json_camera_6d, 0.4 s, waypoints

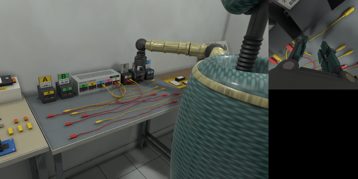R 39 -102 1488, -5 91 42, 96 16 -22, 44. Base. Camera 598, 6 -91 -41
{"arm": {"position": [0.039, -0.102, 1.488], "rotation": [0.267, -0.392, 0.881, 0.962, 0.160, -0.220], "gripper": 0.044}, "base": [0.000, 0.000, 0.000]}

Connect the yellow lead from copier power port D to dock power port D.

{"arm": {"position": [0.142, -0.120, 1.574], "rotation": [0.661, -0.290, 0.692, 0.749, 0.313, -0.585], "gripper": 0.044}, "base": [0.000, 0.000, 0.000]}
